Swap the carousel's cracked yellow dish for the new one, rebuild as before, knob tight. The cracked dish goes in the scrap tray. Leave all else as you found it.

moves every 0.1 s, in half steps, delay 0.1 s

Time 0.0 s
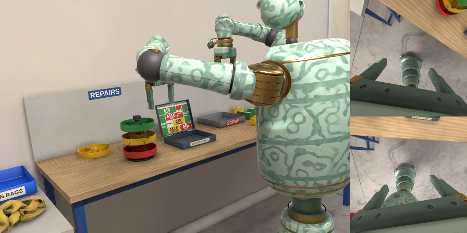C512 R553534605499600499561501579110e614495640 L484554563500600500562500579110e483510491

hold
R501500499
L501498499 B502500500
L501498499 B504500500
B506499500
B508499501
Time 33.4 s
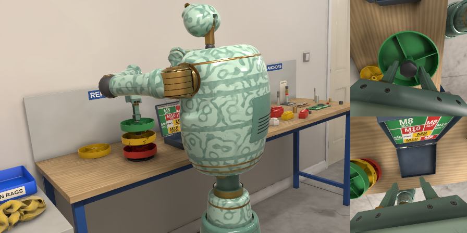C512 R501565683500600500577500564056e570514705 L448582644500600500515500401052e434531573

L500500500501618501500
L500500500501618501500
L500500500500610500460e510536504
L500500500500572500460
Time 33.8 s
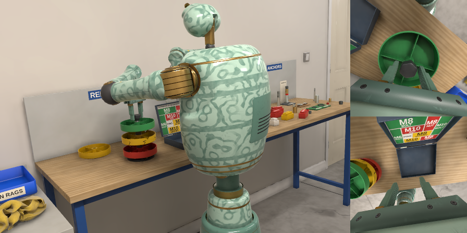C512 R501565683500600500577500564056e570514705 L448581644500600501434501424052e435538573

L501500499500522500460
L499498499501456501490
L499498499500406500490
L500498497499384501490
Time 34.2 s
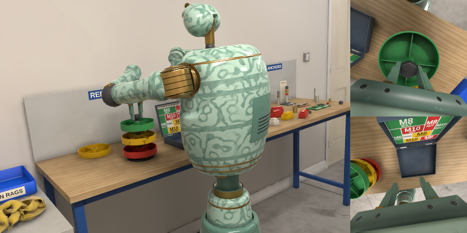C512 R501565683500600500577500564056e570514705 L448581644501600501435501424040e435540573

L500498497500378500500
L500496497499378499500
L500496497499380499500
L500496497499380499500
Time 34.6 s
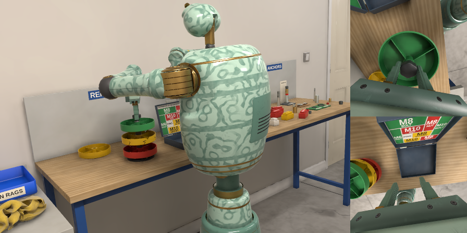C512 R501565683500600500577500564056e570514705 L448581644500600501517501401040e434532573

L500496497499380499500
L500494497499380499500
L500494497499380499500
L500494497499380499500
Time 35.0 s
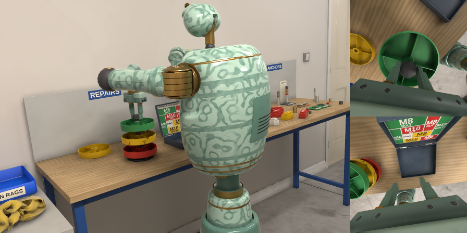C512 R501565683500600500577500564056e570514705 L448581644500600501587501451040e433525572

L501492499499380499500
L501492499500380497500
L501492499500380497500
L501492499500380497500
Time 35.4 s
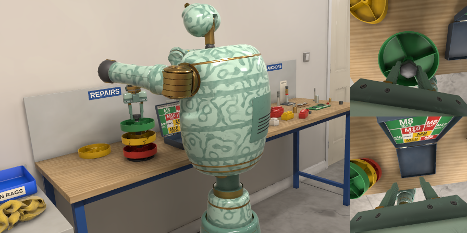C512 R501565683500600500577500564056e570514705 L448581644500600500594500535040e435517573

L501490499500380497500
L501490499500380497500
L501490499501380499500
L501490499501382499500
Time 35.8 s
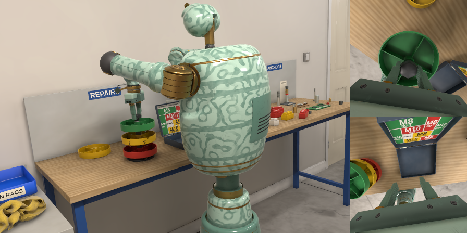C512 R501565683500600500577500564056e570514705 L448581644501600500532500595040e437509574

L501490499500382500500
L501490499501380501500
L501490499501388501500
L501490499500430500500
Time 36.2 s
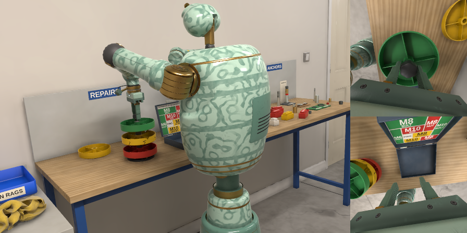C512 R501565683500600500577500564056e570514705 L448581644501600501448500585040e441502575

L501496499500474500500
hold
L499500499
hold
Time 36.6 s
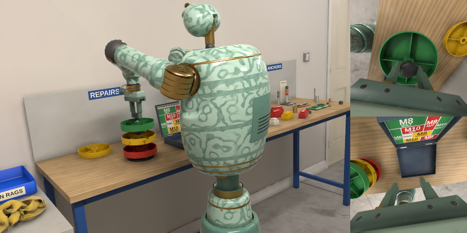C512 R501565683500600500577500564056e570514705 L448580644501600501431500573040e443498576

hold
L499480493500502500500
L493462481500504500500
L481462451500508500500
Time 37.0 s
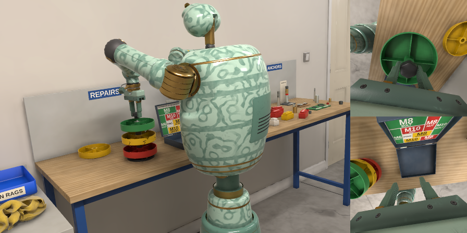C512 R501565683500600500577500564056e570514705 L448579644501600501432500573040e443498575

L472480422500514500500
L461506401500518500500
L457530394497522500500
L460552397497526500500
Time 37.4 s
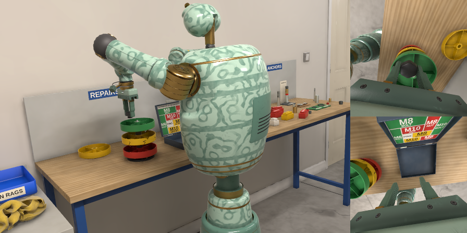C512 R501565683500600500577500564056e570514705 L440576627501600502440499580040e436493561

L463566403499526501500
L467578413500526500500
L471588420499526499500
L475600433499526501500
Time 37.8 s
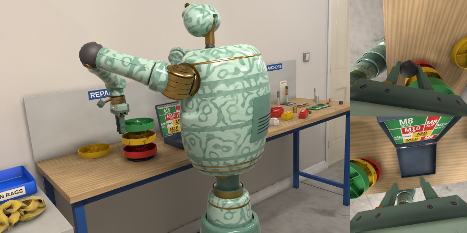C512 R501565683500600500577500564056e570514705 L432590607501600501457499590040e427500544

Re500500500 L480606447499524501500e475580463
L487606463500520500500e479594473
L489600474500516500500e486592480
L495580486501512501500e494568497
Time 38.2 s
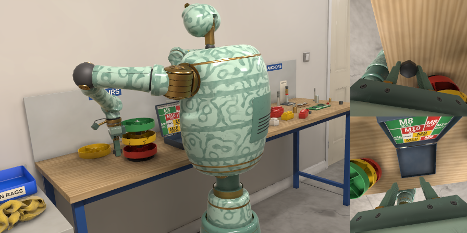C512 R501564683500600500577500564056e570514705 L428613597501600500472500596040e421517536

L499556493501508501500e498542504
L500526500e500520503
hold
hold
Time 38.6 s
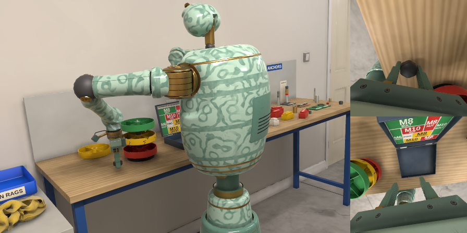C512 R501565683500600500577500564056e570514705 L428623596501600501478500597040e421527536

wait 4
L500500500
hold
hold
L500498500
L500500500
L500512500
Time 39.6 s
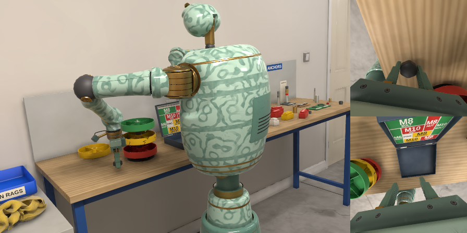C512 R501565683500600500577500564056e570514705 L428623596501600501477500597040e421527536

L500524500
L501528499
L503524500
L500514500
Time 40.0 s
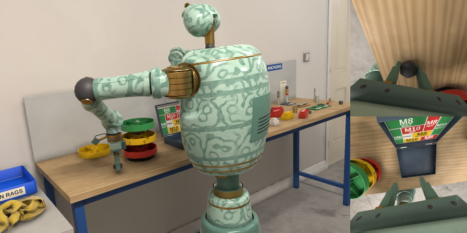C512 R501565683500600500577500564056e570514705 L428627596501600501477500597040e421530537

L501504499500500500517
hold
hold
L500500500
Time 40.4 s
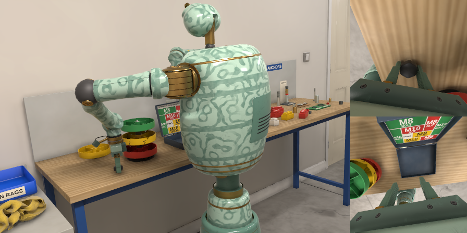C512 R501565683500600500577500564056e570514705 L428629596501600501477500597040e421531537

hold
hold
hold
hold
L501478499
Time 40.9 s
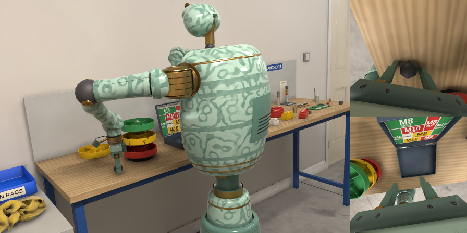C512 R501565683500600500577500564056e570514705 L428629597501600501477500597057e421531537

L501452499
L500428500
L501412501500500500497
L505398509500502500500
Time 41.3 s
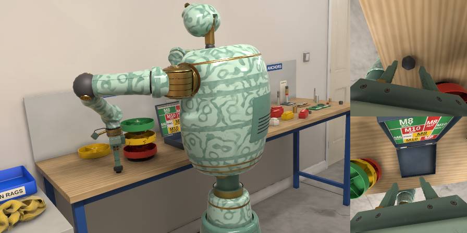C512 R501565683500600500577500564056e570514705 L428618596501600501477499597057e421526535

L508390517499504501500
L515392530499506501500
L522398546499506499496
L527410563499506499500
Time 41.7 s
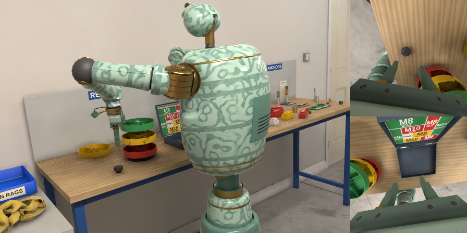C512 R501565683500600500577500564056e570514705 L430596601500600501480499598050e422513534

L529420577500508500500
L536436587500508500500
L540452594500508500500
L541468601500506500500
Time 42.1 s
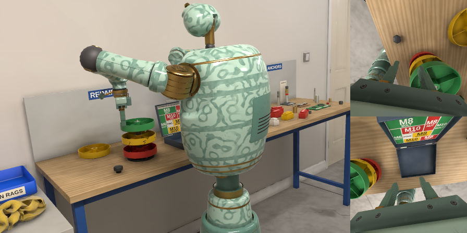C512 R501565683500600500577500564056e570514705 L437580618500600500486500599050e426503547

L543482603500506500497
L539498596500506500497
L533512581
L523524556503502500500
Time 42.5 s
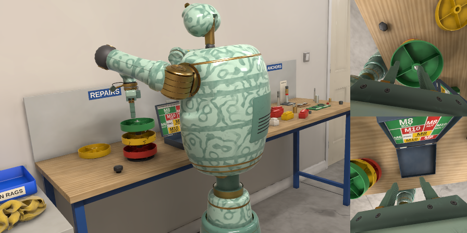C512 R501565683500600500577500564056e570514705 L446577639500600499490501599047e435503567

L511528529503502500500
L503520509
hold
hold
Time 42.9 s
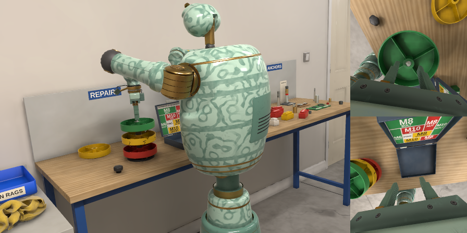C512 R501565683500600500577500564056e570514705 L448582644500600500491500600047e438507575

hold
L500500500
hold
L500508500
L500524497
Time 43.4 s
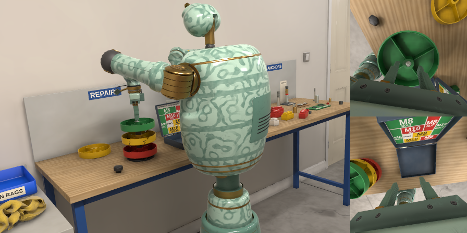C512 R501565683500600500577500564056e570514705 L448582645500600500491500600047e438508575

L500536497
L499538499
L500530500
hold
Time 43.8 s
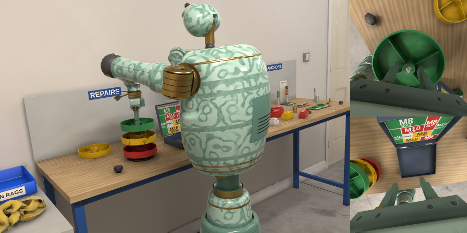C512 R501565683500600500577500564056e570514705 L448589644500600500491500600047e438512576

L501502499
hold
L501500499500500500460
L500500500500500500460
L500500500500500500464
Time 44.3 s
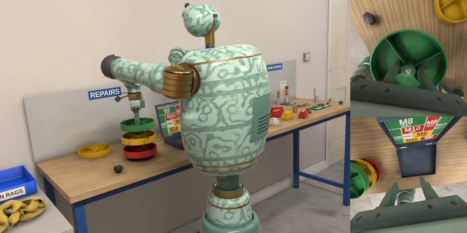C512 R501565683500600500577500564056e570514705 L448590644500600500491500600036e437513576

hold
hold
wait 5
L501478499
L501456499
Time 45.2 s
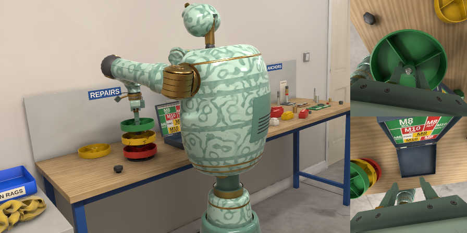C512 R501565683500600500577500564056e570514705 L448590644500600500491500600031e437513576

L501440499
L500434494
L495436477
R497500497 L487442454
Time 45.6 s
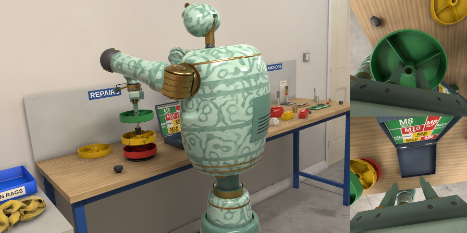C512 R501565683500600500577500564056e570514705 L448578643500600500491500600031e438506574

R482500484 L478454425
R461500468500502500497 L471468400
R437502452 L466482386
R419504439 L466490383
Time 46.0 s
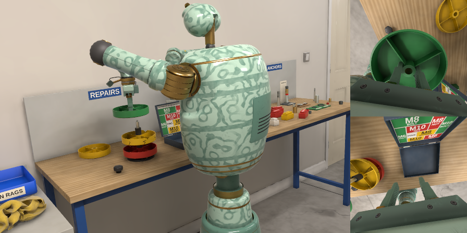C512 R496565679500600500578500563053e565513704 L443570627500600501491499600031e432499559

R410508431500498500497 L466498383
R406510427500498500494 L467504382
R404514426 L469508383
R404516426500500503500 L467512385
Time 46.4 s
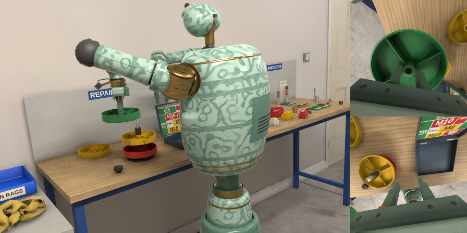C512 R476567665501600500577499564047e542512700 L435569603500600501491499600031e427497535

R406522427 L469518392
R408526430 L473522402
R415536437 L480526427
R426546446 L488526453
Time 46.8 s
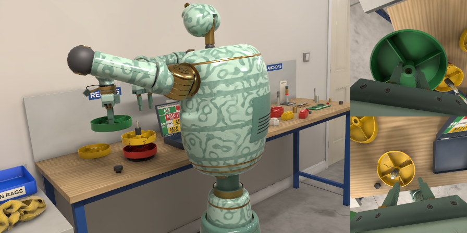C512 R456572650501600500577499564047e520515687 L428573581500600501491499600031e427503512

R451560463e457544461 L496516479
R475566482e475552480 L500504494
R493562496e492544494
R500548500
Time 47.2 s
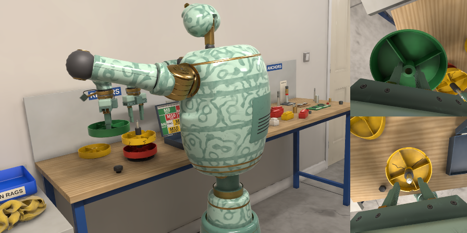C512 R447583644501600500577499564047e510523678 L427576577500600500491500600031e427506506

R503526500
R501510499
hold
hold
